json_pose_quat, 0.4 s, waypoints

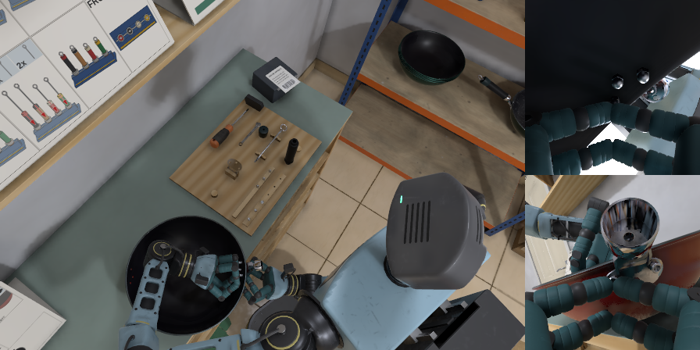R 263 195 62, 58 75 31, 81 -49 -32, 0, tips 19 -7 109, 19 8 109, -19 6 110, -19 -7 114. L 250 196 91, -72 -65 -24, 30 -61 73, 0, tips 19 4 106, 19 -5 108, -19 -5 108, -19 5 108. Base. Camera 105 348 1090, 32 -34 -88, -60 -80 9
{"right": {"position": [0.263, 0.195, 0.062], "rotation": [0.475, -0.562, -0.166, -0.656], "gripper": 0.000, "thumb": [0.019, -0.007, 0.109], "index": [0.019, 0.008, 0.109], "middle": [-0.019, 0.006, 0.110], "ring": [-0.019, -0.007, 0.114]}, "left": {"position": [0.250, 0.196, 0.091], "rotation": [0.439, 0.787, -0.048, -0.432], "gripper": 0.000, "thumb": [0.019, 0.004, 0.106], "index": [0.019, -0.005, 0.108], "middle": [-0.019, -0.005, 0.108], "ring": [-0.019, 0.005, 0.108]}, "base": [0.000, 0.000, 0.000]}

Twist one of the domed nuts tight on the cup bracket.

{"right": {"position": [0.263, 0.196, 0.063], "rotation": [0.475, -0.562, -0.167, -0.656], "thumb": [0.019, -0.004, 0.107], "index": [0.019, 0.002, 0.105], "middle": [-0.019, 0.004, 0.109], "ring": [-0.019, -0.004, 0.112]}, "left": {"position": [0.250, 0.195, 0.091], "rotation": [0.438, 0.786, -0.049, -0.433], "gripper": 0.007, "thumb": [0.019, 0.013, 0.109], "index": [0.019, -0.013, 0.109], "middle": [-0.019, -0.013, 0.109], "ring": [-0.019, 0.013, 0.109]}}
